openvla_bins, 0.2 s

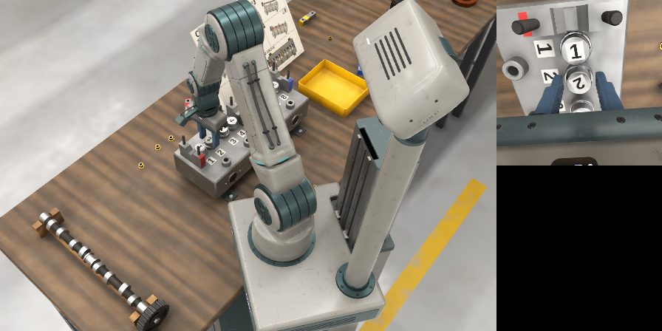R -112 -78 1526, 1 61 79, -76 -51 40, 42. Base. Camera 1312, 0 -61 -80

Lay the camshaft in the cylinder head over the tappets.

126 118 110 128 134 133 96 128 128 128
